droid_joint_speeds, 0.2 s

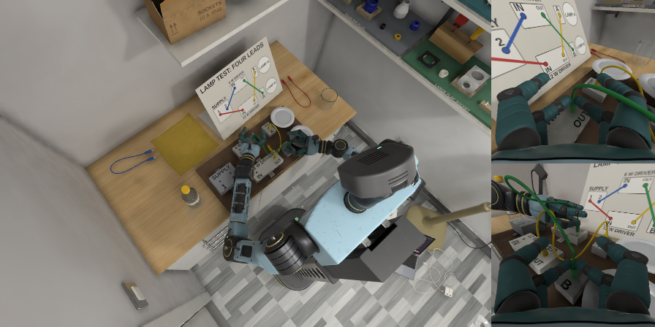R joints -37 21 -1 121 103 -28 0, 397 -140 94, 75 64 -14, 65 -76 -2, 66, tips 19 -41 131, 19 41 131, -19 9 127, -19 -9 127. L joints 20 24 -49 94 47 -15 74, 532 -48 99, 61 -75 -25, -77 -64 3, 67, tips 19 41 131, 19 -42 131, -19 -9 127, -19 9 126. Torso joints 825. Base. Camera 104 354 1260, 27 -23 -94, -63 -77 0

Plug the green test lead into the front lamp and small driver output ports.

[0.02, -0.02, 0.00, -0.04, 0.02, -0.02, -0.04, 0.40, 0.000, 0.000, 0.000, 0.000, 0.000, 0.000, 0.000, 0.000, 0.000, 0.000, 0.000, 0.000, 0.03, 0.01, -0.06, -0.07, 0.06, 0.07, -0.03, 0.40, 0.000, 0.000, 0.000, 0.000, 0.000, 0.000, 0.000, 0.000, 0.000, 0.000, 0.000, 0.000, 0.000, 0.000, 0.000, 0.00]
